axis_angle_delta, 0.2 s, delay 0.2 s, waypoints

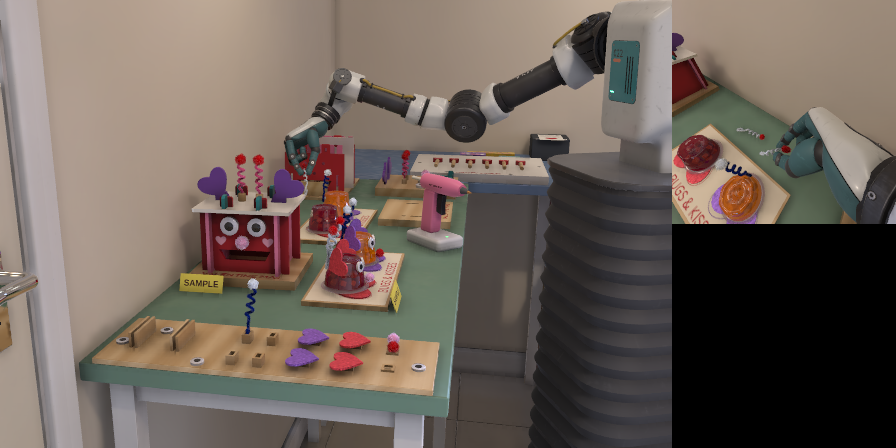R 600 -442 106, 1 53 -85, 100 -8 -4, 0, tips 16 36 124, 18 54 125, 6 45 63, -11 43 56, -22 42 51. Base. Camera 845 1203 434, -19 -95 -27, -98 19 0

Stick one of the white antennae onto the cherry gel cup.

position: 0.6 1.4 -2.2; rotation: -0.26 -0.18 0.95 8.1; thumb: 0.2 1.1 -0.3; index: 0.1 -1.1 -0.5; middle: 0.0 0.0 0.0; ring: 0.0 0.0 0.0; little: 0.0 0.0 0.0
base: 0.0 0.0 0.0
